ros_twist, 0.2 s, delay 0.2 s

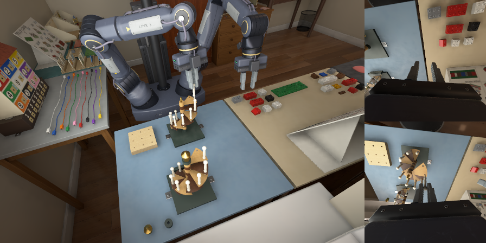R 410 55 991, 17 2 -99, -17 98 -1, 9. L 425 290 922, 19 -4 -98, 20 98 0, 32. Base. Camera 919 -126 1363, -67 16 -72, 32 94 -9

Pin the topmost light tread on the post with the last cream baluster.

right_twist: {linear: {x: 0.004, y: -0.001, z: -0.013}, angular: {x: 0.00, y: 0.00, z: 0.00}}
right_gripper: {position: 0.000}
left_twist: {linear: {x: 0.000, y: 0.000, z: 0.000}, angular: {x: 0.00, y: 0.00, z: 0.00}}
left_gripper: {position: 0.032}
cmd_vel: {linear: {x: 0.000, y: 0.000}, angular: {z: 0.00}}
